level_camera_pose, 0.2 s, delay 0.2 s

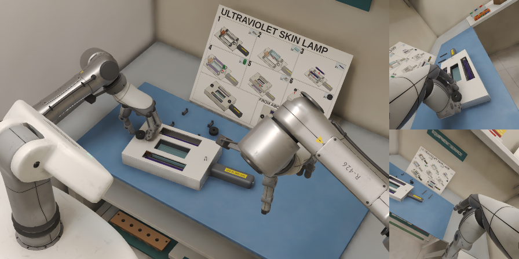R 184 947 821, 0 100 0, 60 0 80, 104, tips 9 -10 133, 25 112 135, 7 113 135, -11 113 131. L -124 1242 1265, 0 100 0, -98 0 21, 28, tips 15 -29 133, 26 -75 136, 5 -73 135, -11 -46 61. Base. Camera 1315, 1 70 72, 100 -2 0
R546737455500600500560500580104t500500500i500500500m500500500r500500500 L469811566500600500402500521028t500500500i500500500m500500500r500500500 B500500500

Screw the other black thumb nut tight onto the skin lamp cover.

L469806566499600500402499521032t500502501m502498500r500502509
